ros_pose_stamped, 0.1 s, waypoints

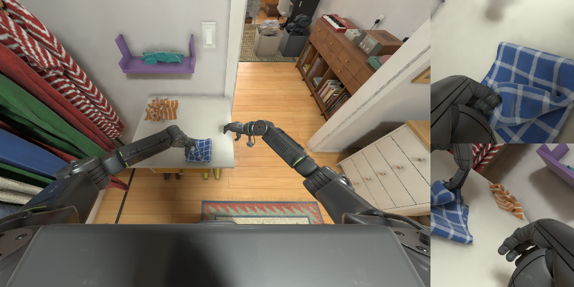R 570 -81 907, 14 22 -97, 52 82 26, 57, tips 13 5 104, 17 74 105, 4 74 105, -10 74 102, -23 75 92. L 495 135 866, -26 10 -96, -90 34 28, 48, tips 13 -8 105, 18 -70 106, 3 -69 106, -10 -69 102, -23 -70 92. Base. Head 0 57. Camera 124 1 1529, 54 0 -84, 0 -100 0
right_pose: {position: {x: 0.5703, y: -0.0810, z: 0.9070}, orientation: {x: 0.276, y: 0.952, z: 0.125, w: 0.037}}
right_gripper: {position: 0.0565}
right_thumb: {thumb_x: 0.0127, thumb_y: 0.0047, thumb_z: 0.1044}
right_index: {index_x: 0.0175, index_y: 0.0736, index_z: 0.1054}
right_middle: {middle_x: 0.0036, middle_y: 0.0739, middle_z: 0.1052}
right_ring: {ring_x: -0.0103, ring_y: 0.0740, ring_z: 0.1024}
right_little: {little_x: -0.0229, little_y: 0.0755, little_z: 0.0915}
left_pose: {position: {x: 0.4950, y: 0.1348, z: 0.8658}, orientation: {x: 0.561, y: -0.816, z: -0.114, w: 0.079}}
left_gripper: {position: 0.0485}
left_thumb: {thumb_x: 0.0128, thumb_y: -0.0081, thumb_z: 0.1046}
left_index: {index_x: 0.0175, index_y: -0.0698, index_z: 0.1055}
left_middle: {middle_x: 0.0035, middle_y: -0.0685, middle_z: 0.1057}
left_ring: {ring_x: -0.0103, ring_y: -0.0690, ring_z: 0.1020}
left_little: {little_x: -0.0234, little_y: -0.0696, little_z: 0.0920}
base: {forward: 0.0000, left: 0.0000, turn_left: 0.000}
head: {pan: 0.001, tilt: 1.000}

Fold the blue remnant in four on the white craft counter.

right_pose: {position: {x: 0.5703, y: -0.0808, z: 0.9070}, orientation: {x: 0.280, y: 0.952, z: 0.121, w: 0.040}}
right_gripper: {position: 0.0556}
right_thumb: {thumb_x: 0.0127, thumb_y: 0.0039, thumb_z: 0.1039}
right_index: {index_x: 0.0173, index_y: 0.0736, index_z: 0.1053}
right_little: {little_x: -0.0228, little_y: 0.0755, little_z: 0.0917}
left_pose: {position: {x: 0.4986, y: 0.1333, z: 0.8638}, orientation: {x: 0.556, y: -0.820, z: -0.115, w: 0.078}}
left_gripper: {position: 0.0373}
left_thumb: {thumb_x: 0.0128, thumb_y: -0.0133, thumb_z: 0.1046}
left_index: {index_x: 0.0175, index_y: -0.0635, index_z: 0.1055}
left_middle: {middle_x: 0.0035, middle_y: -0.0609, middle_z: 0.1057}
left_ring: {ring_x: -0.0103, ring_y: -0.0624, ring_z: 0.1020}
left_little: {little_x: -0.0235, little_y: -0.0647, little_z: 0.0920}
base: {forward: 0.0003, left: -0.0004, turn_left: -0.001}
head: {pan: 0.005, tilt: 0.989}
